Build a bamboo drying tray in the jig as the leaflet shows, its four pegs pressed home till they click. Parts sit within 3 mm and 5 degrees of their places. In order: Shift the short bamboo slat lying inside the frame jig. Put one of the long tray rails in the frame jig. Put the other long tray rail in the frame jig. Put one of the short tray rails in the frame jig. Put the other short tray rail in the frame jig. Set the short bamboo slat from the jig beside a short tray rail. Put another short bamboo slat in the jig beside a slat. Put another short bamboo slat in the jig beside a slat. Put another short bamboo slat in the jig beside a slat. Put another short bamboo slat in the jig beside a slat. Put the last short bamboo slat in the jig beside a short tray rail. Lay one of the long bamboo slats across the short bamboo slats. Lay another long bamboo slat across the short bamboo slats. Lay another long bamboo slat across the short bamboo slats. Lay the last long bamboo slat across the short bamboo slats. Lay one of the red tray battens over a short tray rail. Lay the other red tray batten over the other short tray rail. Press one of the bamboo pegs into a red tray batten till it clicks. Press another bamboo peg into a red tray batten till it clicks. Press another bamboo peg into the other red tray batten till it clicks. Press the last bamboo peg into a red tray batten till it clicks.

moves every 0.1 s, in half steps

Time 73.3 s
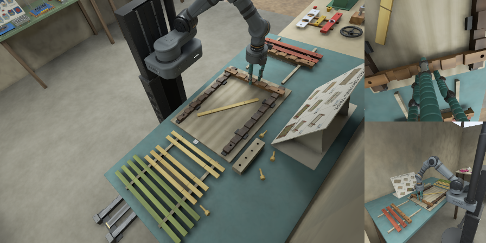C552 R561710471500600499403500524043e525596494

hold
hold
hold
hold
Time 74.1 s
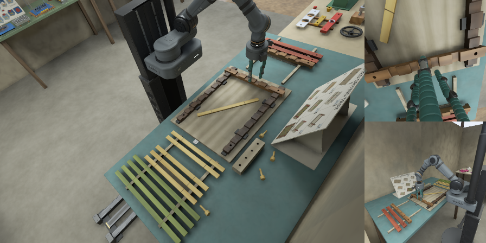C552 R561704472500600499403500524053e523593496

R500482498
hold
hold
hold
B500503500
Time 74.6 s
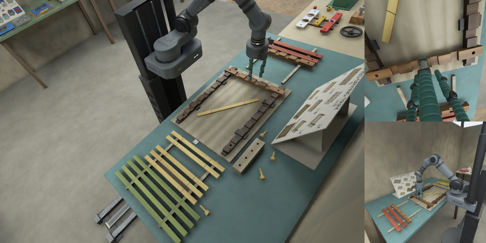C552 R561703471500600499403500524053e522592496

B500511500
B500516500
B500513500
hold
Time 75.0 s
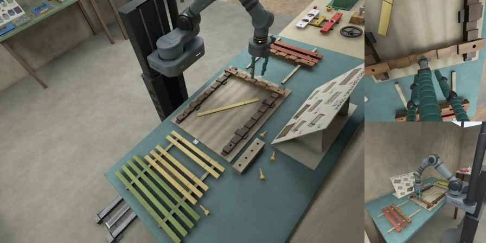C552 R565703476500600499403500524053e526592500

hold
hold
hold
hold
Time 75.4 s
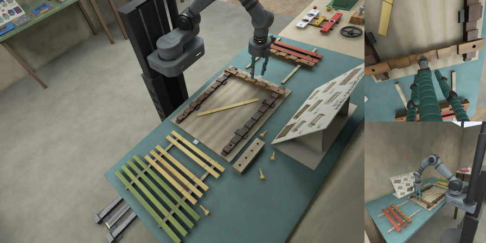C552 R564703475500600499403500524053e526592500

hold
hold
R511496511
R526492524
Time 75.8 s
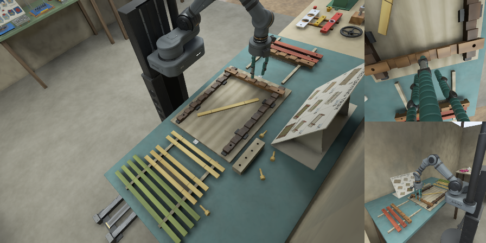C552 R565702476500600500403500524053e526592500

R543490538
R558488551500502500500
R567490560
R571496564
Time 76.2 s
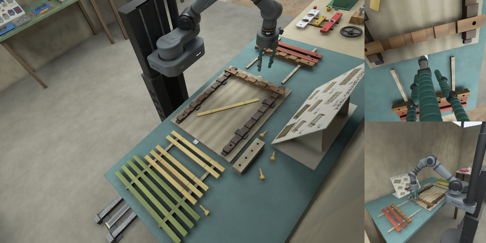C552 R575700485500600499403500525053e532594506

R573498564500502500500
R573500564
R571502562502502498500
R571502562
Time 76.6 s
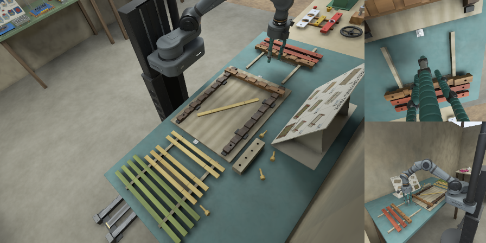C552 R593700501499600499404499526053e542600512

R571502562
R569504560500502498500
R562512555
R554518547
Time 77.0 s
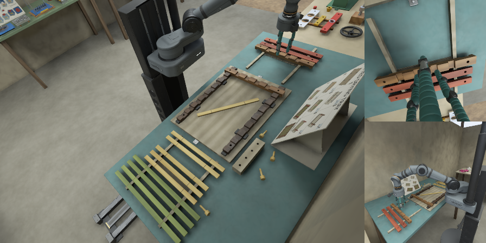C552 R608701515499600499404499528053e552611517

R538524531
R521526516
R508516505
hold
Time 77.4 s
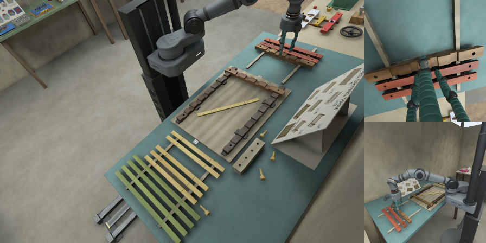C552 R613706519499600499404500527053e557618519

hold
hold
hold
R502504500
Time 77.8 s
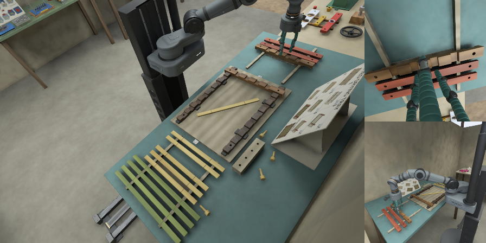C552 R613706519500600500404500528053e556617519

R502510500500500498500
R502512500
R500512500
R500512498
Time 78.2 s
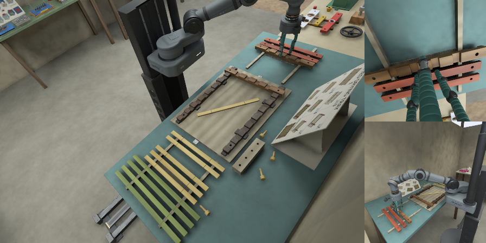C552 R614708519501600500404501527053e556618519

R500510498
R500510500
R500510500
R500510500
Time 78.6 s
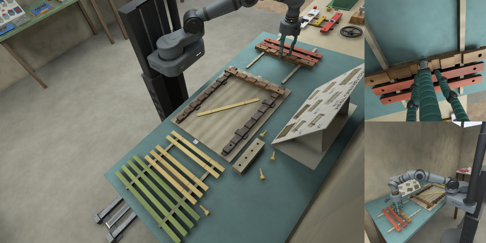C552 R614711519501600500404501528053e557620519

R500510500
R500510500e498510504
hold
hold
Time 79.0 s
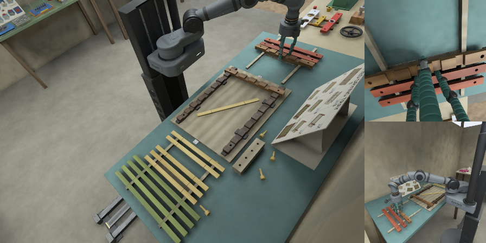C552 R614712519501600500404501528053e557621519

hold
R500500500500500500481
hold
hold
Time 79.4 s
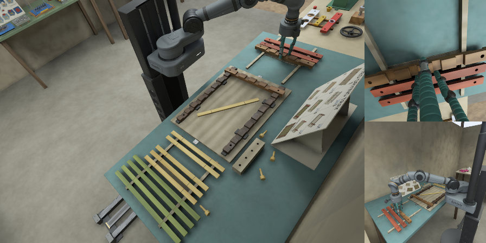C552 R614712519501600500404501528045e557621519

hold
hold
hold
hold
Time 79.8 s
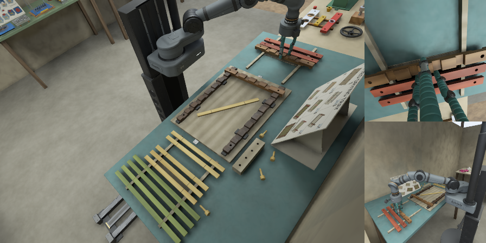C552 R614712519501600500404501527044e557621519

R500494500
R500482500
R498468496
R491458491
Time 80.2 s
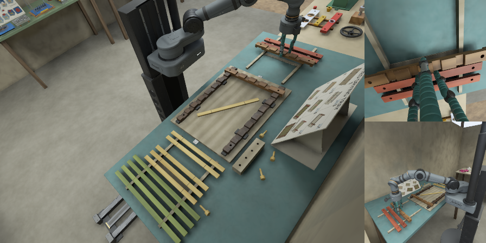C552 R613707519501600500404501527044e556619519

R472458474
R450462454
R435472438
R427486432
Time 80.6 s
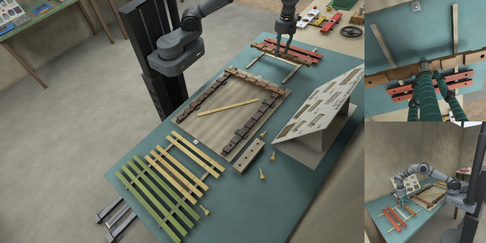C552 R602700508502600500404502528043e548606516

R425496430
R425500430e454468472
R425500430e458474471
R425498432500498502500e458474469
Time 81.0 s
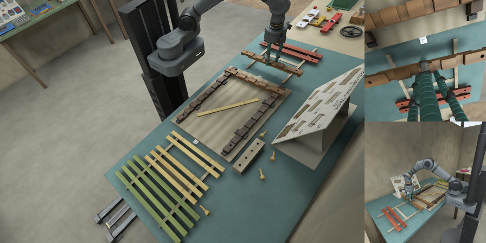C552 R586700492502600500404502527043e537598509

R425498430
R425500430
R425500430
R426500428
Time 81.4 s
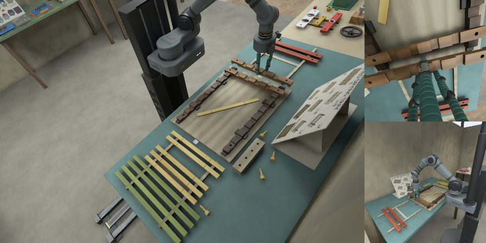C552 R569700476502600500404502526043e528592501

R428500428
R427498430
R427498430500498502500
R425500430
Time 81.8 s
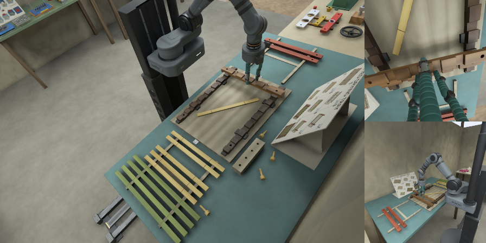C552 R555700462502600500403501526043e520588492

R425500430
R427500430e469502459
R427498430500500502500
R427498430
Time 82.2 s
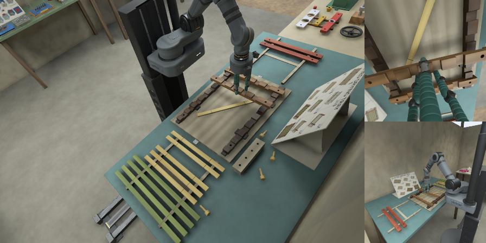C552 R536700444501600500403501525043e513588482

R428500428
R425500430
R425498430
R426498428
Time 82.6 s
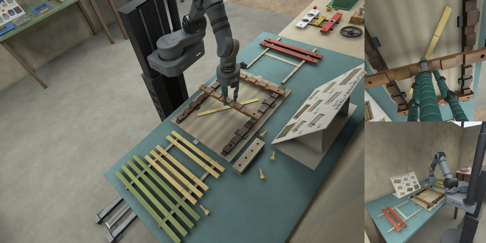C552 R520700428501600500403500525043e506588472

R428500428
R427500430500498500500
R427500430e466514449
R429500430e466522453
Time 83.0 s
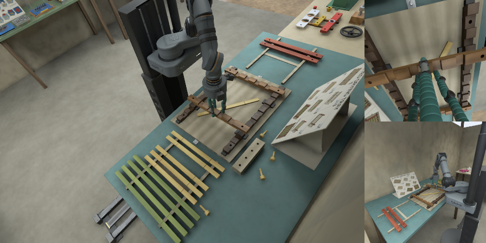C552 R505700414501600501403500524043e499590460

R433502436e468522453
R439506441e472516454
R454514452
R470518469
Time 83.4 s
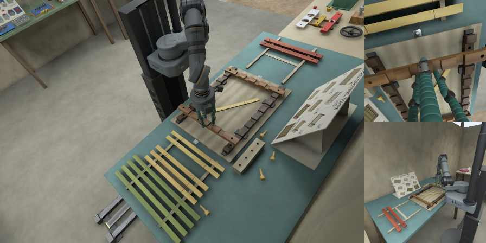C552 R491703401500600501403500524043e492594449

R485514487
R494504496
hold
hold
R502500500
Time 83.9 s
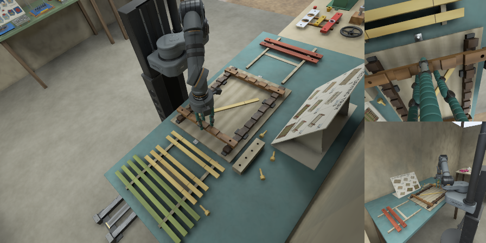C552 R490704400500600500403500524043e491596447

R502506500498500502500
R502512502
R502514502
R500514500
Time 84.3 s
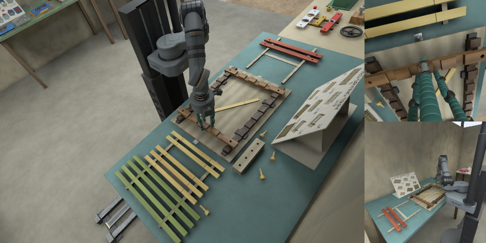C552 R491706400499600499403500524043e492597447

R500518500
R500520500
R500514502
R500506500500500500510
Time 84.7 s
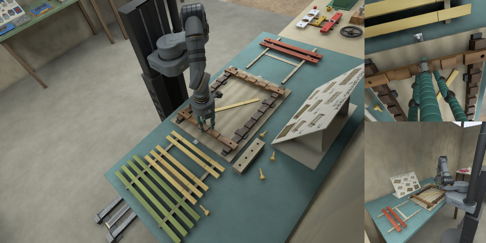C552 R491710400499600499403500524043e492599446

R500502500500500500509
hold
hold
hold
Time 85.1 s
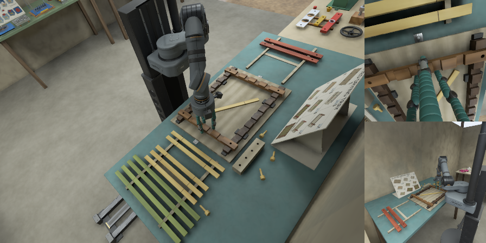C552 R491710400500600499403500524053e492599445

hold
R500482500
R500466502500500500490
R502466504500496500500
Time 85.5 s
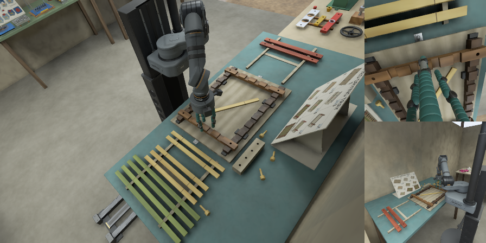C552 R491706400500600499403500524050e492597447

R507474511500492500500
R520482522500484500500
R531488533502474500500
R535492537502468500500
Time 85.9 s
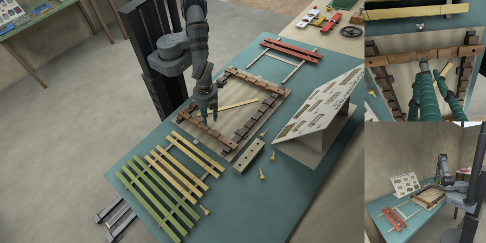C552 R495702404500600499401500512043e494593452

R535496537500464500500
R533500537500464500500
R531500537502464500500
R531500533502462500500
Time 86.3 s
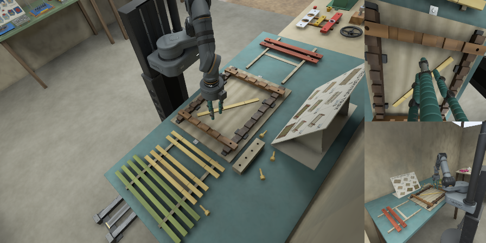C552 R503702413499600499402499480043e497590458

R531500533502462500500
R531500535502462498500
R531500535500464498500
R533500537500464500500
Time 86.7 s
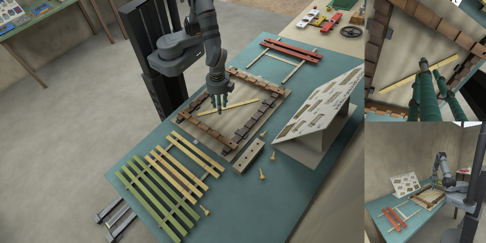C552 R509702420500600499410500456043e501588463

R537504541502464500500
R542514546502470500500e520506526
R542522546500478500500e520512530
R531528535500486500500e519512512
